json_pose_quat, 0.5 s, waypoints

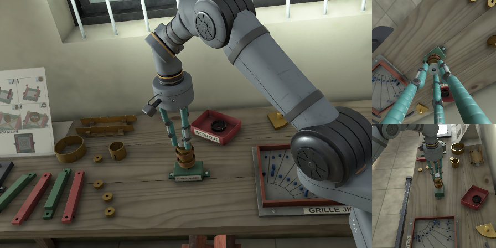R 505 -396 960, 0 0 -100, 100 8 0, 32. Camera 349 396 1626, 14 -79 -60, -99 -7 -13
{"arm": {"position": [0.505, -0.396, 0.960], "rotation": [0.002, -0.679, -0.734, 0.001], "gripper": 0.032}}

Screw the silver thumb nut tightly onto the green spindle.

{"arm": {"position": [0.505, -0.396, 0.961], "rotation": [-0.005, -0.972, -0.237, 0.002], "gripper": 0.024}}
